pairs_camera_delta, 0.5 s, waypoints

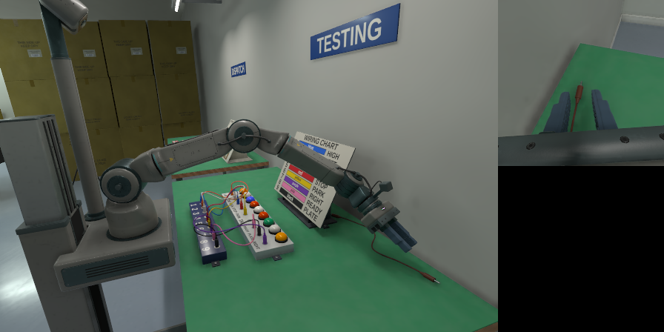R 431 212 727, 56 70 -44, -76 23 -61, 27. Base. Camera 514, -6 -96 -28

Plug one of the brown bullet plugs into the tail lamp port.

position x=+43 y=+72 z=-14 rotation rx=-0.6 ry=-5.0 rz=-1.3
